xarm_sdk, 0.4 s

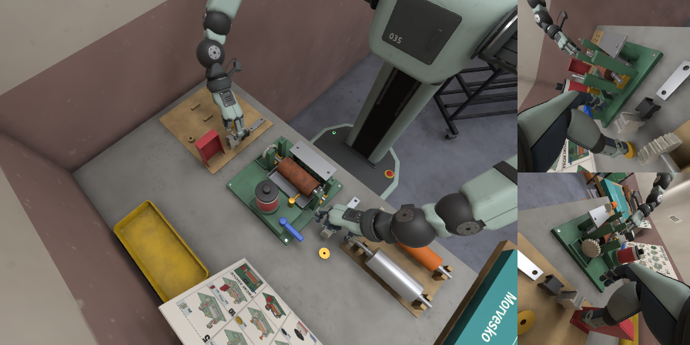R 558 -225 102, 25 -2 -97, 14 99 1, 58, tips 12 4 105, 20 75 106, 5 75 105, -8 34 55. L 567 164 80, 25 1 -97, -11 99 -2, 66, tips 13 0 105, 20 -78 106, 6 -79 105, -8 -34 55. Base. Camera 779 164 715, -26 -34 -90, -72 69 -5
right.set_servo_cartesian([558.1, -225.2, 101.7, 179.2, 14.6, 171.6])
right.set_gripper_position(609)
right.move_thumb(12.5, 4.2, 104.5)
right.move_index(20.2, 74.5, 105.8)
right.move_middle(5.4, 74.6, 105.3)
right.move_ring(-8.2, 33.7, 55.3)
left.set_servo_cartesian([566.7, 164.4, 80.4, -178.9, 14.3, -173.2])
left.set_gripper_position(693)
left.move_thumb(12.6, -0.1, 104.5)
left.move_index(20.2, -78.3, 105.7)
left.move_middle(5.6, -78.5, 105.2)
left.move_ring(-8.3, -33.9, 55.1)
base.move(0.0, 0.0, 0.0)

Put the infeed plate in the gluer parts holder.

right.set_servo_cartesian([524.9, -149.0, 163.7, 176.7, 9.4, 140.5])
right.set_gripper_position(614)
right.move_thumb(12.5, 4.4, 104.6)
right.move_index(20.2, 74.7, 105.8)
right.move_middle(5.4, 74.8, 105.3)
right.move_ring(-8.2, 33.8, 55.0)
left.set_servo_cartesian([560.0, 200.2, 114.3, -176.6, 10.5, -148.9])
left.set_gripper_position(694)
left.move_thumb(12.7, -1.0, 104.5)
left.move_index(20.2, -78.5, 105.7)
left.move_middle(5.6, -79.3, 105.1)
left.move_ring(-8.3, -33.7, 55.0)
base.move(-0.1, 0.0, 0.0)
